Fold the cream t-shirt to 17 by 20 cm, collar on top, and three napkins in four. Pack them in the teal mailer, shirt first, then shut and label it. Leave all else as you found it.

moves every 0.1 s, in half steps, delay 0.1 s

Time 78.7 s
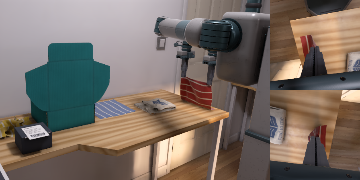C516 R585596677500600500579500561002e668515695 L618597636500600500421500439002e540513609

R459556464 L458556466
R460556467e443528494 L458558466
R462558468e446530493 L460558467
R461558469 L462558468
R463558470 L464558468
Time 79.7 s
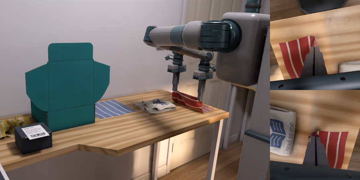C516 R572617666500600500579500561002e650527692 L604617626500600500421500439002e527525602

hold
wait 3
R500498500 L497498497
L495498496
hold
R501498498
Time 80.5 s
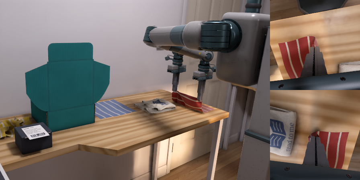C516 R572617667500600500579500561002e650527692 L604617625500600500421500439002e526525602

hold
hold
R509498504 L511500505
R519500511 L523500512
R530502520500498500500 L536502523500498500500
R539506526 L546506529
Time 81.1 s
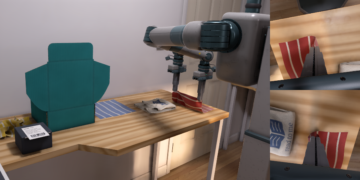C516 R573617668500600500579500561002e651527693 L605617626500600500421500439002e527526603

R543510530 L549512533
R543514530500498500500 L548516535502498501500
R542520530 L546520534502496501500
R541524527501496498500 L544524533
R541530527 L543528530
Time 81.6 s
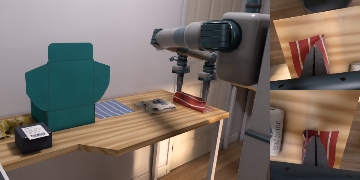C516 R581620674500600500578501562002e660528694 L614620633499600499422499438002e538529607

R537532525 L542532530501498498500
R535538524502498501500e531512499 L541538527501496498500
R531542523502496501500 L537542525
R527548519 L530548520e539552500
R524550515500496500500 L525550518502496501500e531562494
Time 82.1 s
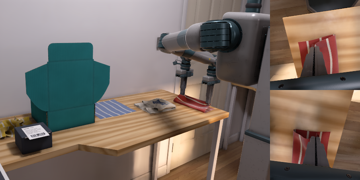C516 R589627679500600500577500564002e667531693 L622627640500600499423499436002e548534610

R516546509 L517546510e522562490
R508536506 L511536505e517544492
R504520502502498501500 Le509522495
hold
L502502496
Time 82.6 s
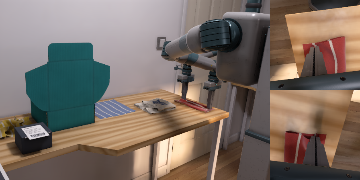C516 R592636682500600500576500565002e669534693 L626636642499600500424499435002e552544609

R499500497500500500500
hold
R499498497
R501498498500500500510 L501498498501500498510
R503496499500500500507 L503498499501500498507
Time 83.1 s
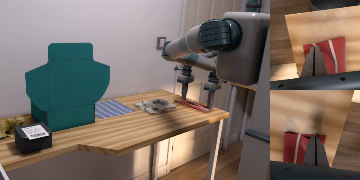C516 R592636682500600500576500566002e669535693 L626637642499600500424499435002e553544609

R505496502500500500504 L504498502500500500506
R507498503 L506498505
R509498504500500500508 L508498506500500500508
R509498504 L508498506
R508498506500500500506 L506498505500500500506
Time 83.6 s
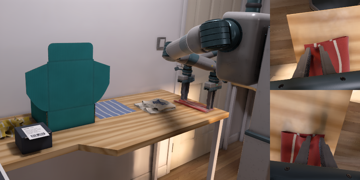C516 R593636683500600500575500566024e670535693 L627637643500600500424499435024e554545609

R508498506 L507498503e509510500
R507494503 L507494503e506518496
R505478502 L505478502e501520494
R501460498 L500460500
R498440495 L492442494
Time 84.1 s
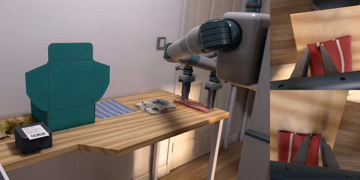C516 R594636684500600500576500566030e672534693 L629636645500600499424499435030e555546609

R492432488 L481434489
R489432480 L464434482
R485442474 L453442479
R486454476 L452456476
R487468479 L461470480
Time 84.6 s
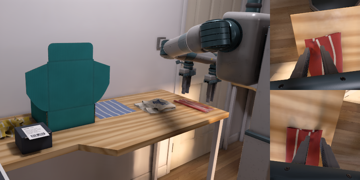C516 R593624682500600500576500566030e673529694 L624624643500600500424500435030e548541608

R493480486 L475482487
L490490493
hold
hold
L495496496500500500497
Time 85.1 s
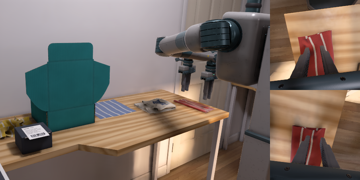C516 R592620680500600500576500566030e672527694 L619620641500600500424500435030e543538607

R500496496502494501500e497494501 L477486483502500501497
R500494496502486501500 L452474470
R501492492500478500500 L422462459504500502500
R502492490501474498500 L401456452505500502500
R504494486501472498500 L386456451505502504500
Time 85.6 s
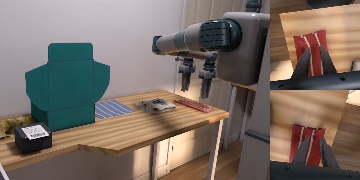C516 R592619680500600500571500570030e671526694 L613617637499600501424500435027e536536605

R507494484501470498500 L379460452505502504500
R510496483500466500500 L378468459
R512496479500462500500 L383478463503500503500
R517498472500458500500 L387484469503500503500
R519500467500456500500 L389488474502500505500
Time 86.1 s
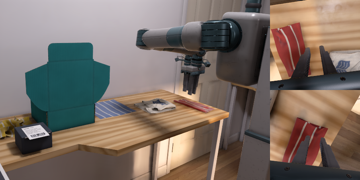C516 R593619677500600500554500584030e672525694 L589610629497600505424501435027e514529594

R527500459500456500500e509494500 L386490480502502505500
R530502452500454500500 L385492484
R534502447500454500500 L380492488503502503500
R537504442500454500500 L379494492
R538504440500454500500 L377494496503500503500
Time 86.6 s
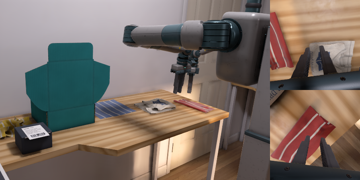C516 R597619670500600501528499596030e675524694 L569608626495600506423500436027e498524579

R539504441500454500500 L379494501503500503500
R539506443500454500500 L382494504503500503500
R537506446498454499500 L386496510503500503500
R534508447499456497500e500504500 L383498516503502503500
R534508449499458497500e497500501 L381500521505502504500
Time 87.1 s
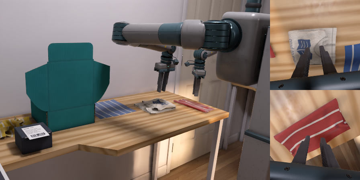C516 R606620658499600501493499600030e678526694 L542607626493599508423500436027e486521564

R533510451500460500500 L376504528
R533512451500462500500 L372508532505500504500
R533516451500462500500 L371514539
R532520453500462500500 L371520543503500503500
R531522455500464500500 L373524549503502503500
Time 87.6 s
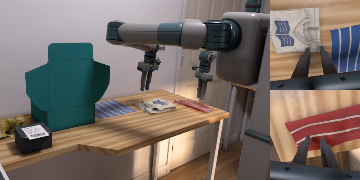C516 R612623649500600501465499594030e678527693 L517609632491599510422500437027e481521554

R528524458500464500500 L376528552505502504500
R527524459500464500500 L380532558
R525526463501466498500e487516501 L388536560505500504500
R522522470500470500500e487510499 L406532554
R517516477498478499500e490508498 L430526543
